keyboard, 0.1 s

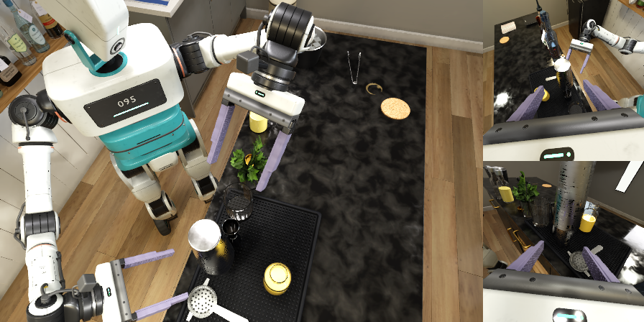R -198 732 116, 79 50 35, 41 0 -91, 100. L -32 477 262, -36 75 -56, -84 0 54, 100. Camera 834, -4 86 51, 100 5 0

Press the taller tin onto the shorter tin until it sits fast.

esc
